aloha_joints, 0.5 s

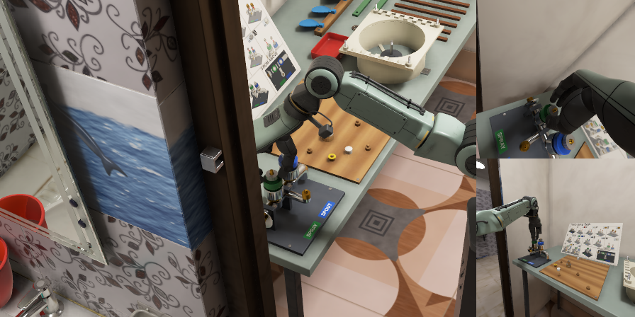R joints -78 7 111 15 -82 -22, 117 521 145, 0 3 -100, -22 98 3, 31, tips 20 29 147, 30 78 149, 8 79 148, -13 48 78. Torso joints 789. Camera -1084 283 1347, 71 18 -68, 15 -98 -10
[-1.365, 0.125, 1.929, 0.260, -1.430, -0.382, 0.27, 0.020, 0.029, 0.147, 0.030, 0.078, 0.149, 0.008, 0.079, 0.148, -0.013, 0.048, 0.078, 0.789]

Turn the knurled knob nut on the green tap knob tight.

[-1.242, 0.270, 1.724, 0.641, -1.680, -1.028, 0.24, 0.020, 0.036, 0.147, 0.030, 0.078, 0.149, 0.008, 0.078, 0.149, -0.014, 0.048, 0.080, 0.789]
